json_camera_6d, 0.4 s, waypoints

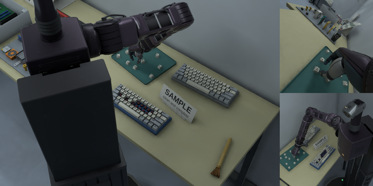R -21 -155 1710, 3 64 77, -75 -50 44, 11, tips 13 23 104, 13 56 105, 6 36 62, -8 34 55, -17 32 50. Base. Camera 1260, -2 -64 -76
{"arm": {"position": [-0.021, -0.155, 1.710], "rotation": [-0.664, 0.584, -0.467, -0.748, -0.495, 0.442], "gripper": 0.011, "thumb": [0.013, 0.023, 0.104], "index": [0.013, 0.056, 0.105], "middle": [0.006, 0.036, 0.062], "ring": [-0.008, 0.034, 0.055], "little": [-0.017, 0.032, 0.050]}, "base": [0.000, 0.000, 0.000]}

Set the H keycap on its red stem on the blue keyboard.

{"arm": {"position": [-0.023, -0.128, 1.734], "rotation": [-0.634, 0.601, -0.486, -0.773, -0.472, 0.424], "gripper": 0.011, "thumb": [0.013, 0.023, 0.104], "index": [0.013, 0.055, 0.105], "middle": [0.006, 0.037, 0.062], "ring": [-0.008, 0.034, 0.055], "little": [-0.017, 0.032, 0.050]}, "base": [0.000, 0.000, 0.000]}
